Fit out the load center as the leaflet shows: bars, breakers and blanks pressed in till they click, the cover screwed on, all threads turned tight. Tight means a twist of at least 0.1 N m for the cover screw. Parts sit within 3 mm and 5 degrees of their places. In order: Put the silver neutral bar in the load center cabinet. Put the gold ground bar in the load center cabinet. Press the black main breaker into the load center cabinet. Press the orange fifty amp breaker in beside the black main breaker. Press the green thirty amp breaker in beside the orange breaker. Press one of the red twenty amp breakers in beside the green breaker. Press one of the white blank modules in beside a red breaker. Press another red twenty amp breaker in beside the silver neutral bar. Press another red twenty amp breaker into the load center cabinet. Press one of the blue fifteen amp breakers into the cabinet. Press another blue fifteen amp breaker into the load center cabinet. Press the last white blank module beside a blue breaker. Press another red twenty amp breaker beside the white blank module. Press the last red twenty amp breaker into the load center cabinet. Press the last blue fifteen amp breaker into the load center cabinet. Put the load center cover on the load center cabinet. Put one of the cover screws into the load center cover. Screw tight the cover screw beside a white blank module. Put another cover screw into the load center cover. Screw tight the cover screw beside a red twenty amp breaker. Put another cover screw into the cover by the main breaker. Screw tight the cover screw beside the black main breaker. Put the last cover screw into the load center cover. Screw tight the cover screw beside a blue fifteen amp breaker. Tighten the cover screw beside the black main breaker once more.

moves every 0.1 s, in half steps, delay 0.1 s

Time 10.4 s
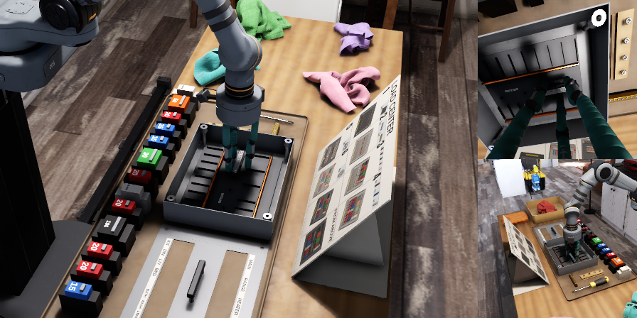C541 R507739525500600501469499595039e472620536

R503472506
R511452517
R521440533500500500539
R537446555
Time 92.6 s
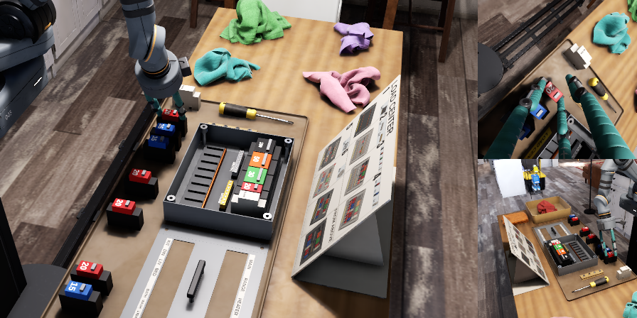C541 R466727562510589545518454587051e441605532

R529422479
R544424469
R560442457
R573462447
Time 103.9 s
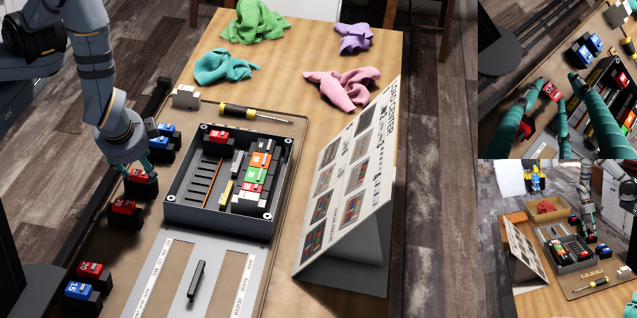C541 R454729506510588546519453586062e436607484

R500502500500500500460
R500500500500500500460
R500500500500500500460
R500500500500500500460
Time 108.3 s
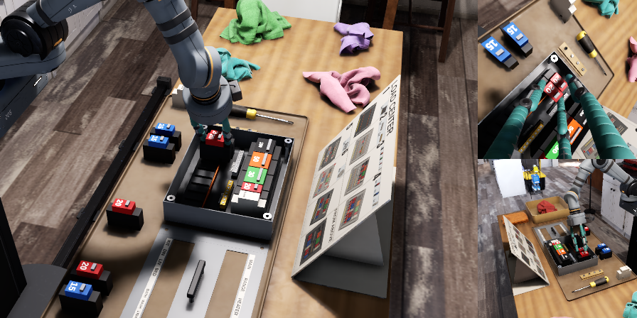C541 R495724533510588546518453586051e454611510

R500504502
R500504500
R500504500
R500504500
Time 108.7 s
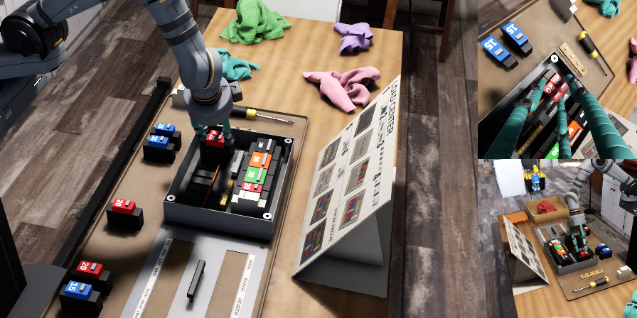C541 R495725533509588546518453586051e455612510

R500506500
R500506500
hold
hold
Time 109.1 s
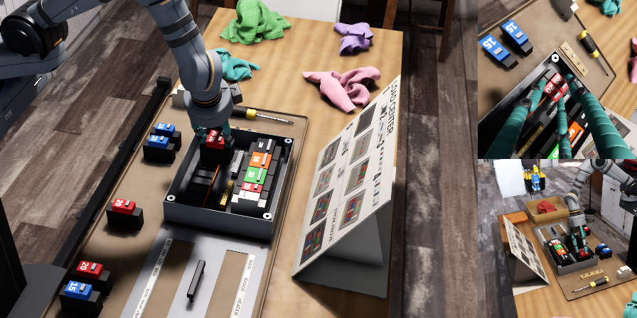C541 R495726533509588546518453587051e455613510

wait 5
R500506500
R500514500
R500516500
R500522500
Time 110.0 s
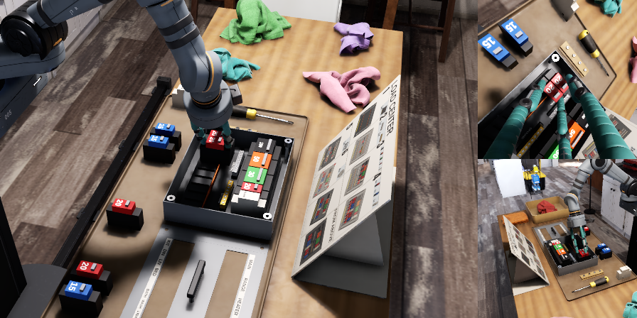C541 R495727533510588546518453586051e456614509

R500524500
R500524502
hold
hold
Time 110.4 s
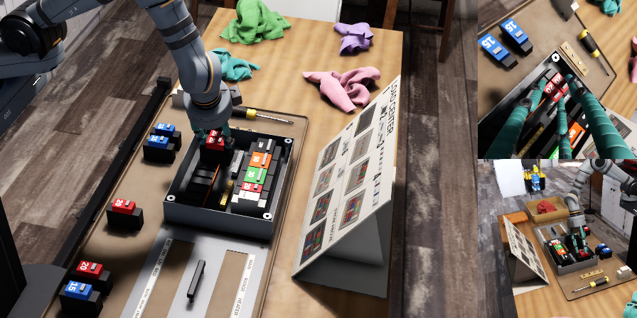C541 R495727533510588546518453586051e456614509

hold
hold
R500512500
R500502500500500500514
R500500500
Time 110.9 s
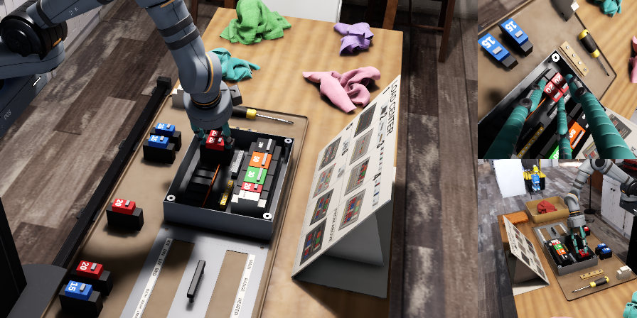C541 R495727533509588546518453586051e456614509

R500498500
hold
hold
hold
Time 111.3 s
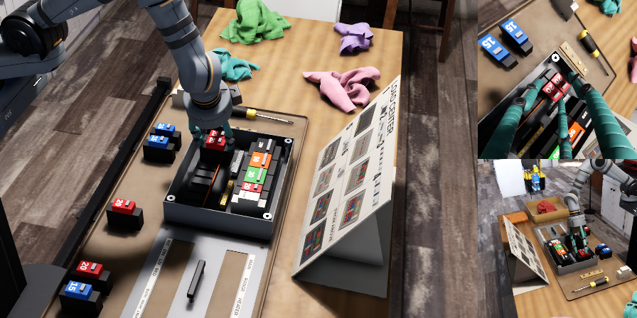C541 R495726533510588546518453586065e456613509

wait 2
R500486500
R500470500
R498454500
R493448505500500500497
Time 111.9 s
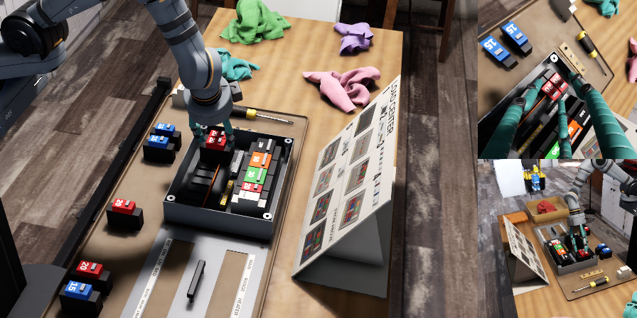C541 R495723533510588546518453586065e454611510

R474460514
R452478527
R427492539
R412500548
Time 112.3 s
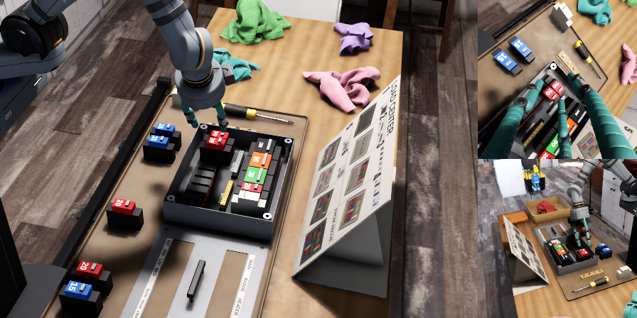C541 R490715536510588546518453586062e447604513

R410504548500502502500
R415508543
R432514534
R449520526e483504521
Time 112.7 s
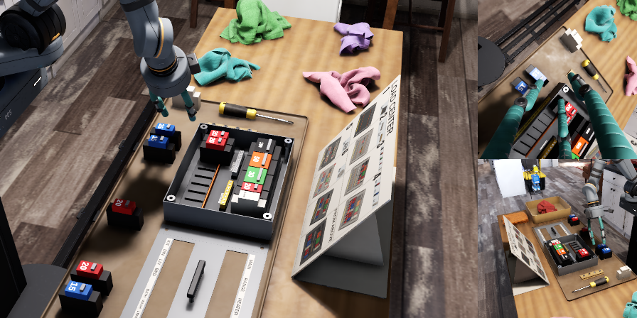C541 R469716547511588546519453586062e436598521

R470520515e490512516
R485516508e501510506
R496510503
hold
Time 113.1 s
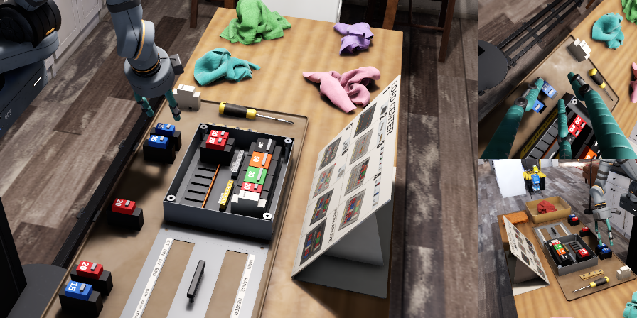C541 R463719550510588546519453586062e435599523

R500502498
R498500500
hold
hold
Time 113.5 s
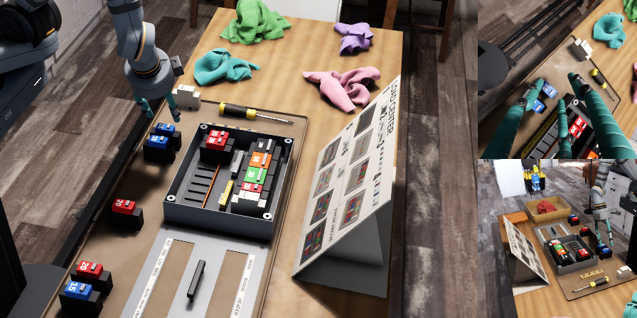C541 R463720550510588546519453586062e435600523

hold
R500512500
R500526500
R502538500500498500500
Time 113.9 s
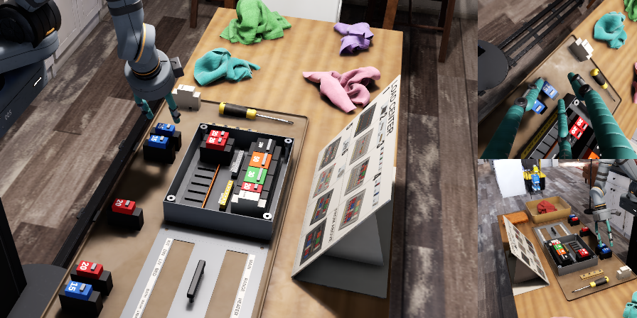C541 R463722550510588546519453586062e437602523

R502542500
R500532500
R498518500
R500508500
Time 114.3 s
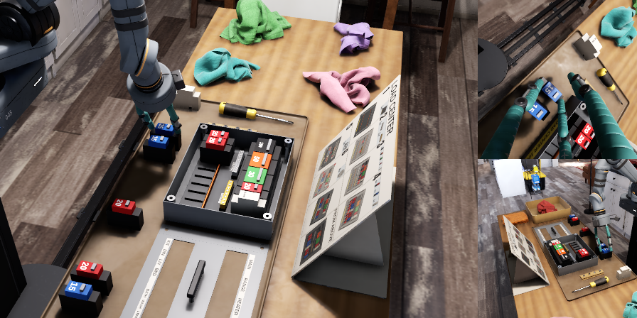C541 R463729550509588546518453586062e441607521

hold
hold
hold
hold
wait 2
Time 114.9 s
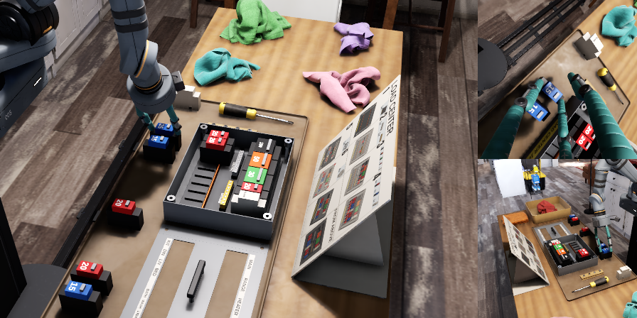C541 R463730550510588546518453586062e441608521

R500502500500500500460
R500502500500500500460
R500502500500500500460
R500500500500500500460
R500500500500500500460
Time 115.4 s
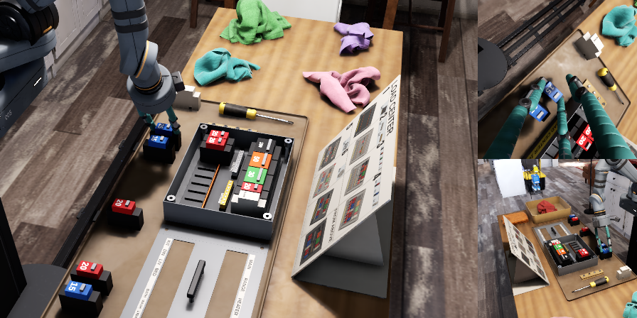C541 R463730550510588546518453586052e442608521

R500500500500500500460
R500500500500500500460
R500498500
R500484500
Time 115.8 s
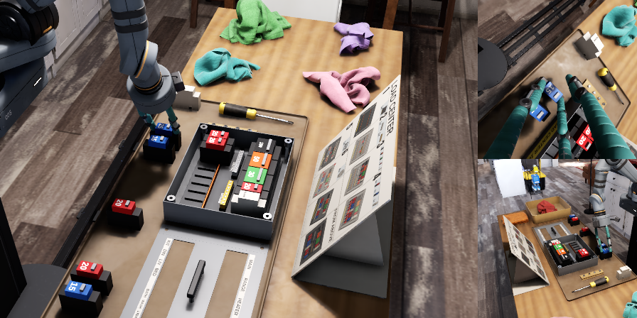C541 R463730550510588546518453586051e441608521

R502466498
R507440493
R512418488500500500500
R526410474
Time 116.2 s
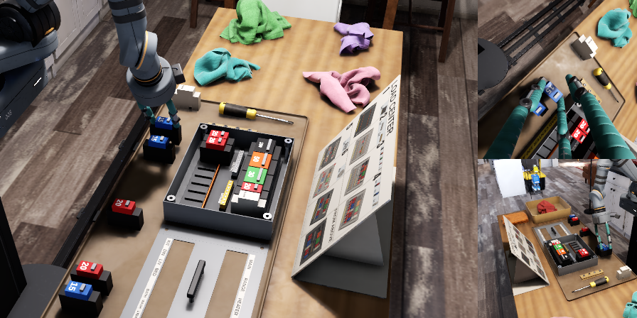C541 R464722549510588546518453586051e438602522

R540416460
R558438443
R570460429
R578482424
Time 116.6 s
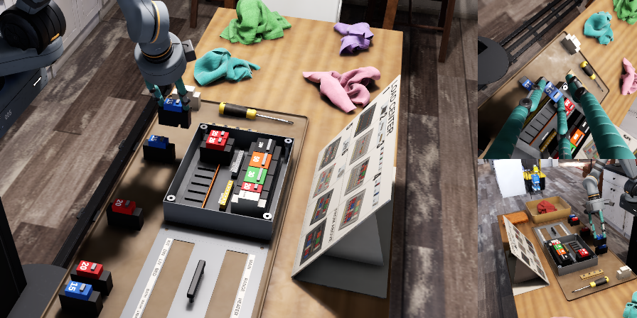C541 R472705541510589545518454587051e431594520

R576498426502502498500
R566518440
R555538459
R538556484
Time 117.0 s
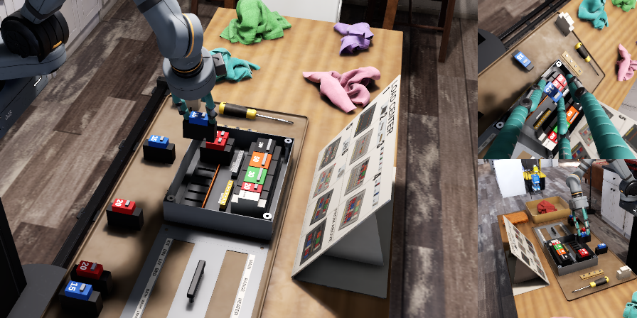C541 R488705526509588546519453586051e441599509

R521566505
R508564515
R502554516
R500538512
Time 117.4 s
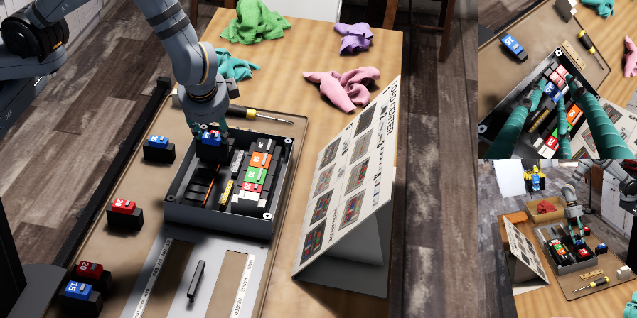C541 R494718525510588547519452586051e450608505

R501524506
R500510502
R500502502
hold
